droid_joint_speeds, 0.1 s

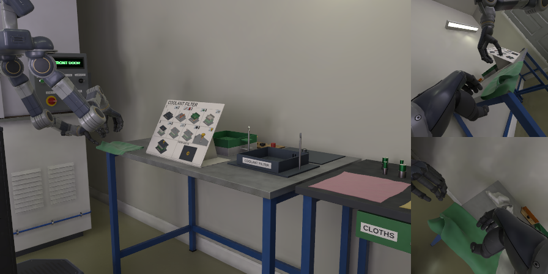R joints 26 40 -73 97 15 -78 41, 496 -23 957, 0 0 -100, 97 25 0, 40, tips 15 19 124, 21 74 125, 4 74 125, -12 74 122, -28 76 109. L joints -7 26 59 51 58 -99 -114, 512 155 881, 36 -67 -65, -30 57 -76, 40, tips 15 -19 124, 21 -74 125, 4 -74 125, -13 -75 122, -28 -77 109. Torso joints 682. Base. Camera -542 -1869 1270, 68 72 -17, 72 -69 -1

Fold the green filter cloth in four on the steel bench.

[-0.25, -0.08, 0.00, -0.25, -0.22, 0.10, 0.38, 0.58, 0.000, 0.000, 0.000, 0.000, 0.000, 0.000, 0.000, 0.000, 0.000, 0.000, 0.000, 0.000, 0.000, 0.000, 0.000, -0.01, 0.00, 0.00, 0.02, 0.00, -0.01, 0.02, 0.58, 0.000, 0.000, 0.000, 0.000, 0.000, 0.000, 0.000, 0.000, 0.000, 0.000, 0.000, 0.000, 0.000, 0.000, 0.000, -0.005, 0.000, 0.000, 0.00]
